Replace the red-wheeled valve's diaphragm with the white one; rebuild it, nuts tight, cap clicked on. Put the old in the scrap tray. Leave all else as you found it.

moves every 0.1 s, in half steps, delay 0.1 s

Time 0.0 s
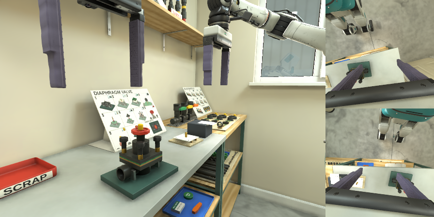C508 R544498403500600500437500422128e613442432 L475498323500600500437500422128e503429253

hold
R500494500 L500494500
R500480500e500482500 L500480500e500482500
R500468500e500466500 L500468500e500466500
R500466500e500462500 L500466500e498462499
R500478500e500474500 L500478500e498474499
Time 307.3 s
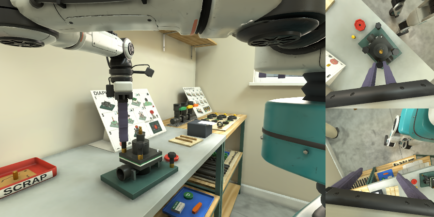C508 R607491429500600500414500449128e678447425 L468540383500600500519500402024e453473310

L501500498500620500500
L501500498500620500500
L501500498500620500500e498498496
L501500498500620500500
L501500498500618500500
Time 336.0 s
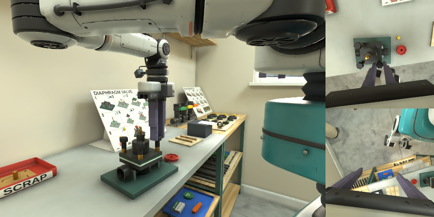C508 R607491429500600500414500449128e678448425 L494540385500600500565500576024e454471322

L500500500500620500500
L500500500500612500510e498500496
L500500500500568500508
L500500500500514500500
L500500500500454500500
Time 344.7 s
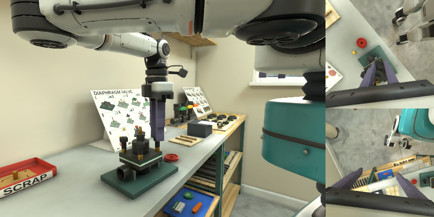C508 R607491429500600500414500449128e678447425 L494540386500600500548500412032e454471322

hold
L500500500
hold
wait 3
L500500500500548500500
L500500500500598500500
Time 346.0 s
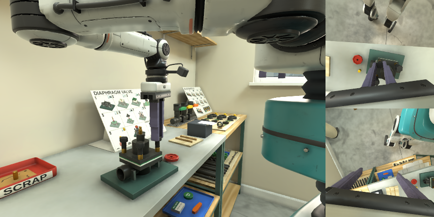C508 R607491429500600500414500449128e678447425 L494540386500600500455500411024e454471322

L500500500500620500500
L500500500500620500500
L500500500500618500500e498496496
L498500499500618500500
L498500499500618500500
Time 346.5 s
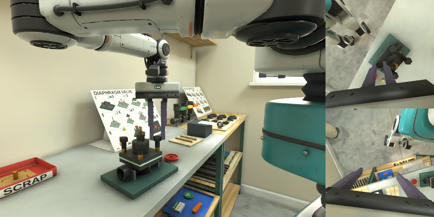C508 R607491429500600500414500449128e678448425 L494540386500600500400500501024e454471322

L498500499500618500500
L498500499500618500500e498498496
L498500499500618500500
L498500499500618500500
L498500499500618500500e500498497
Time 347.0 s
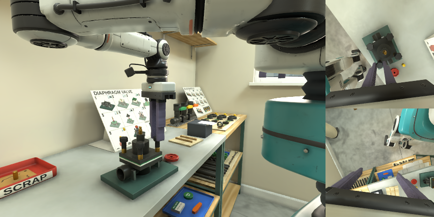C508 R607491429500600500414500449128e678447425 L494540386500600500457500590024e454471322

L498500499500616500500
L498500499500602500500
L498500499500586500500
L498500499500566500500
L498500499500548500500
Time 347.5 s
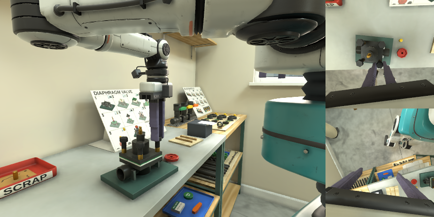C508 R607491429500600500414500449128e678447425 L494540385500600500550500586024e454471322

L500500500500528500500e502492501
hold
L500500500500506500500
hold
hold
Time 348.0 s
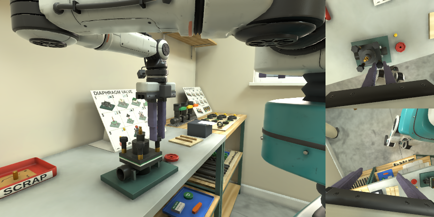C508 R607491429500600500414500449128e678448425 L494540386500600500567500574024e454471322

L500500500500504500510
hold
hold
hold
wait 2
L500496500
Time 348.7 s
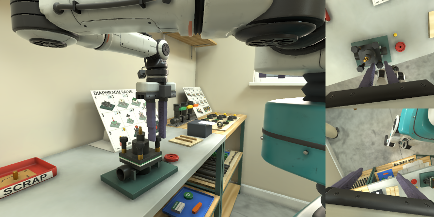C508 R607491429500600500414500449128e678448425 L494540386500600500568500573034e454471322

L500482500
L500462500
L501442498
L502430501
L504442508
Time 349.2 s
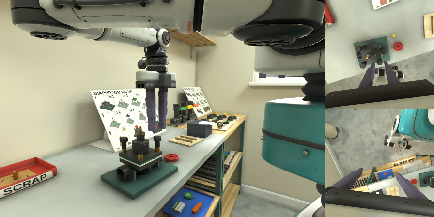C508 R607491429500600500414500449128e678448425 L494530385500600500568500573034e454468321

L508464519500500500540
L515496535
L521526550500498500500
L527548563
L529556569500498500500e527518568
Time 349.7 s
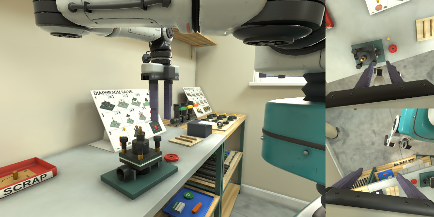C508 R607491429500600500414500449128e678448425 L497528395500600500568500574059e457465329

L532560572500498500500e533516570
L532562572502496501500
L528568564
L521576550
L510584532
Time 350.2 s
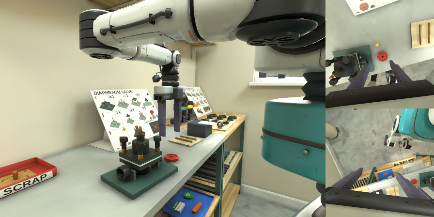C508 R607491429500600500414500449128e678447425 L505545413500600499566501575074e466472348

L503588513
L500574503
L500554500
L500532500
L500518500
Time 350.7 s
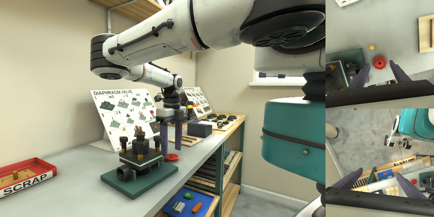C508 R607491429500600500414500449128e678447425 L506564415500600499566501575074e470482352

L500508500
hold
hold
L500512500
L498522499
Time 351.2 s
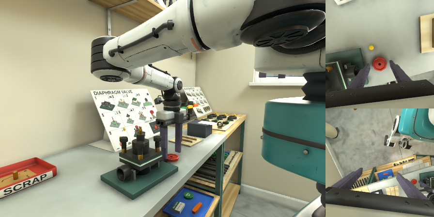C508 R607491429500600500414500449128e678447425 L506566416500600500566500575074e470484352

L500522500e502502501
L500514500
L500506500
hold
hold
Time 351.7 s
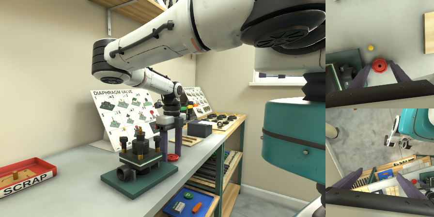C508 R607491429500600500414500449128e678448425 L506570415500600500566500575074e470485352

L500500500500498500473
hold
hold
hold
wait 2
L500490500
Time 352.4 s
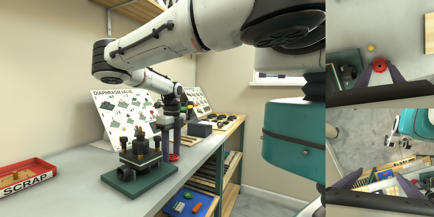C508 R607491429500600500414500449128e678448425 L506570415500600500565500576056e470485352

L500470500
L500442500
L500418500
L497406495
L490406487
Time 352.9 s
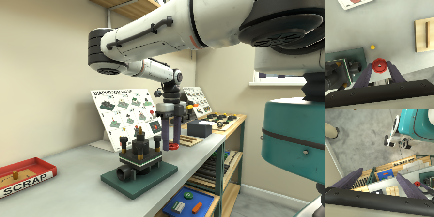C508 R607491429500600500414500449128e678448425 L506556415500600500565500576056e469480351

L475414470e474456469
L458428450e464460446
L446438436e458470428
L443444431e462476423
L442444432e467478422
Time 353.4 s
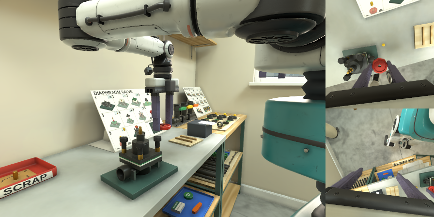C508 R607491429500600500414500449128e678447425 L496535403500600501565500576056e461469339

L442444432e473480422
L446452436e479482427
L454468445
L467490461
L480516476
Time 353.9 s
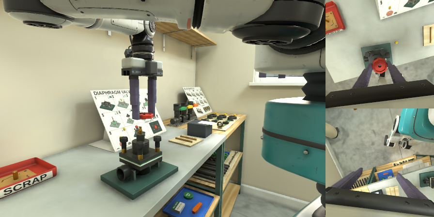C508 R607491429500600500414500449128e678448425 L482523387500600500565500576056e454464319

L489528488
L495526496500498500500
L500514500
L500504500500500500500
hold
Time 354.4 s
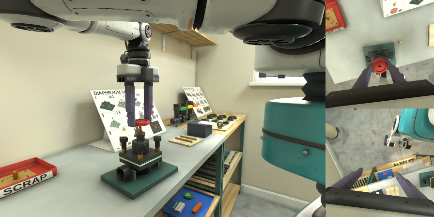C508 R607491429500600500414500449128e678448425 L480528384500600500565500576056e453467315

L500500500
hold
L500502500
L502504501
L502506501
L500508500
L500510500
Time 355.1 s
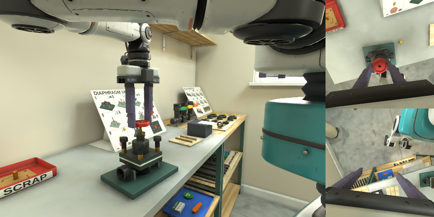C508 R607491429500600500414500449128e678447425 L481529384500600500565500576056e453467315

L500510500
L500510500
L500510500
L500510500500498500500
L500510500
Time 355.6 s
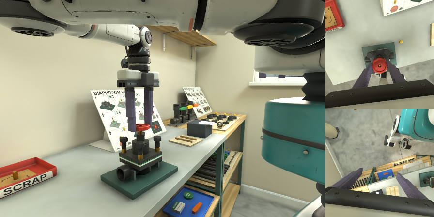C508 R607491429500600500414500449128e678447425 L481532384500600500565500576056e453468315

L500510500
L500510500
L500510500
L500510500
L500508500
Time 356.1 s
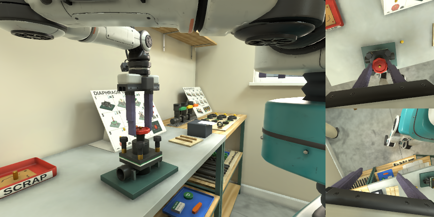C508 R607491429500600500414500449128e678447425 L481535384500600500564500577056e453469315

hold
L500504500500500500518
hold
hold
hold
hold
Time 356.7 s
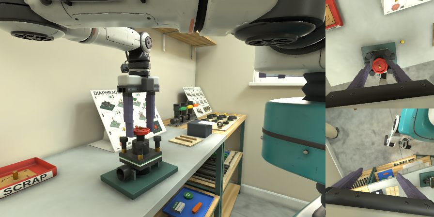C508 R607491429500600500414500449128e678448425 L481536384500600500564500577074e453470315

hold
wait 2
L498480499
L500458500
L502444507
L504442514500500500460e505472517
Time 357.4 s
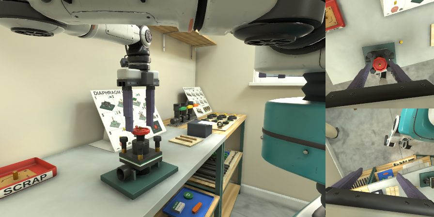C508 R607491429500600500414500449128e678447425 L481530384500600500564500577074e453468315

L508462532
L514490553
L517514565
L517524568
L514522555
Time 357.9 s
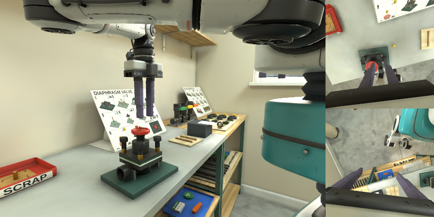C508 R607491429500600500414500449128e678447425 L484525397500600499564500577034e456465326

L512516543
L512518548
L515524564
L519534575
L521548576e538516564
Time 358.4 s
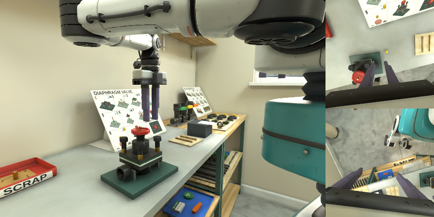C508 R607491429500600500414500449128e678447425 L488531412500600499564500577034e461467340

Re499504502 L513568557e531524548
L508586532e518536522
L503596513e508548509
L499596504e504544501
L498582499
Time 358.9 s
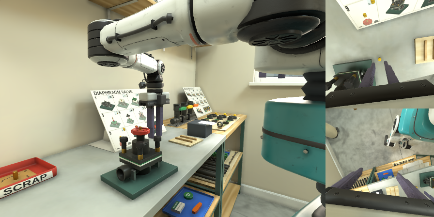C508 R607491429500600500414500449128e678448425 L490552423500600499564501577034e469475352

L500560500
L500538500
L500522500
hold
hold
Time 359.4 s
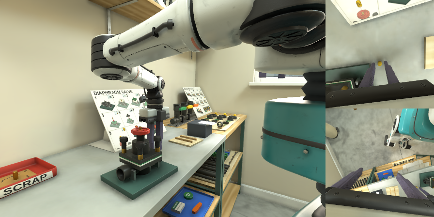C508 R607491429500600500414500449128e678448425 L490565423500600500564500577034e470483352

hold
hold
L500514500
L498528499
L500528497
L500518500
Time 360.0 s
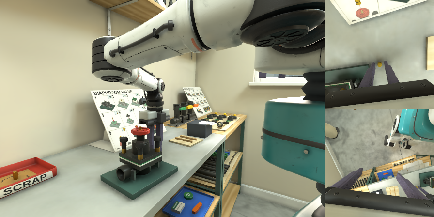C508 R607491429500600500414500449128e678448425 L490568423500600500564500577034e470484352

L502508501
hold
hold
L500500500500500500474
hold
hold
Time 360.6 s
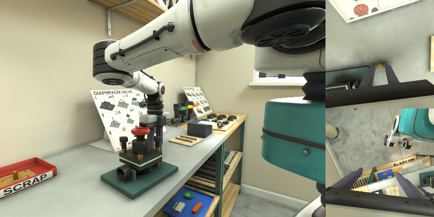C508 R607491429500600500414500449128e678448425 L490570423500600500564500577034e470485352

hold
hold
hold
L500498500
L500482500
L498460499
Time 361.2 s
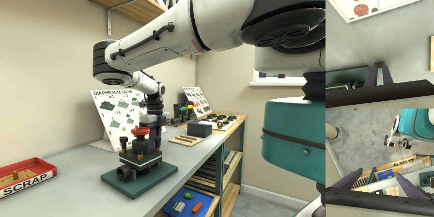C508 R607491429500600500414500449128e678448425 L490570423500600500564500577016e470485352

L498436493
L495418483e481456485
L492412465e473450470
L487416449
L484420441
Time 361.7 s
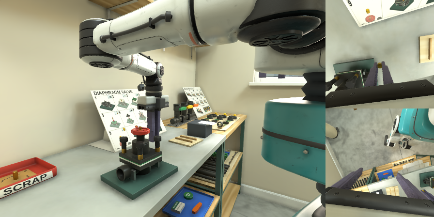C508 R607491429500600500414500449128e678448425 L489550417499600501564500577016e466476348

L485422436
L483426432
L482432427
L480440422
L479448424e479476427
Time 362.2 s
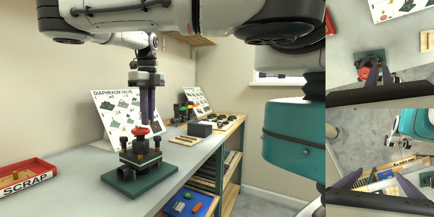C508 R607491429500600500414500449128e678448425 L484530399500600501564500577016e457468331

L483464435
L487482446
L492506465
L494526482
L498528493
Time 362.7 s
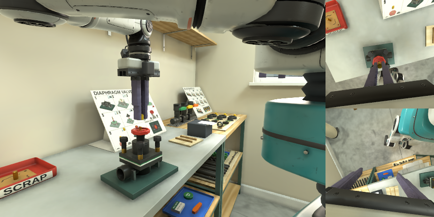C508 R607491429500600500414500449128e678448425 L481525385500600500564500577016e454465315

L501518498
L500508500
hold
hold
hold
L500508500
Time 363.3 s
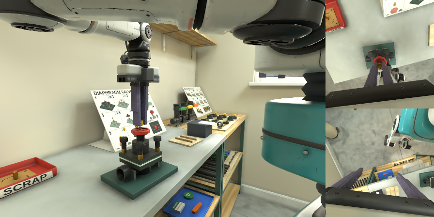C508 R607491429500600500414500449128e678448425 L481528384500600500564500577016e453467315

L500516500
L500518500
L499516502
L500514500
L500516500
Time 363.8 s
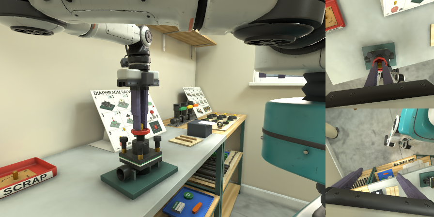C508 R607491429500600500414500449128e678448425 L481531384500600500564500577016e453468315

hold
hold
hold
L501508498
L501502498
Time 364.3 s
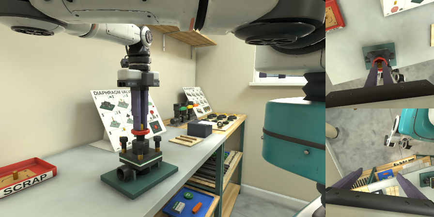C508 R607491429500600500414500449128e678448425 L481532384500600500564500577016e453468315

L500498500
L500496500
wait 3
L500500500
L500502500500500500524
hold
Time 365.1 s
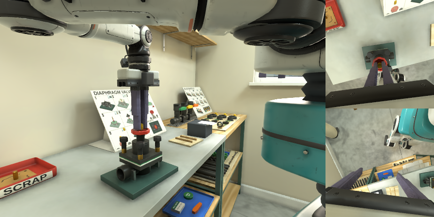C508 R607491429500600500414500449128e678448425 L481531384500600500564500577016e453468315

hold
hold
hold
hold
L500498500
L500484500
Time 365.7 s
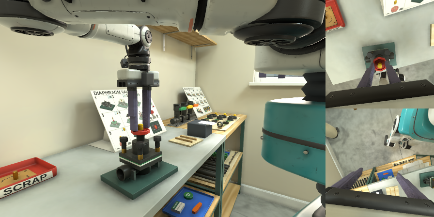C508 R607491429500600500414500449128e678448425 L481531384500600500564500577040e453468315

L500466500
L503444497
L506428489500500500540e503468497
L514422476e503464490
L523424462
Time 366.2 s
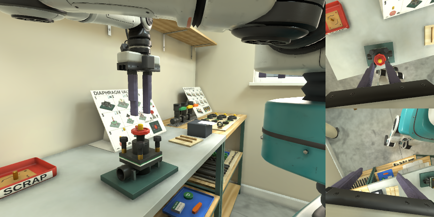C508 R607491429500600500414500449128e678448425 L482518383500600500564500577040e454464314

L528434453
L529444451
L525458459
L518470471
L511482483
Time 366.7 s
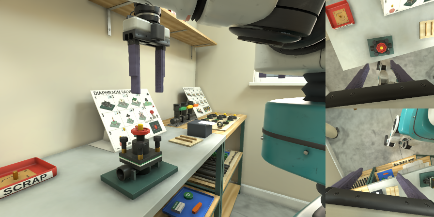C508 R607491429500600500414500449128e678448425 L489502371499600501564500577080e454458309

L506490492
L503496497
L501498498
hold
hold
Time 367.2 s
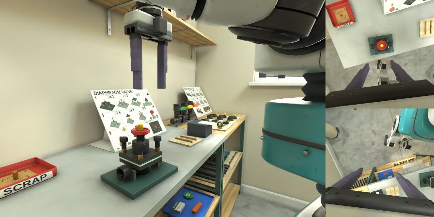C508 R607491429500600500414500449128e678448425 L490500369500600500564500577080e454457308

hold
hold
hold
hold
hold
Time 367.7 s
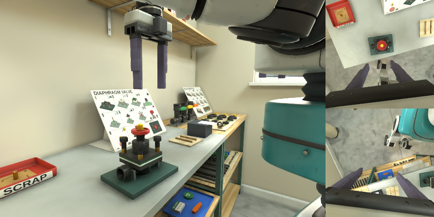C508 R607491429500600500414500449128e678448425 L490500369500600500564500577080e454457308

done
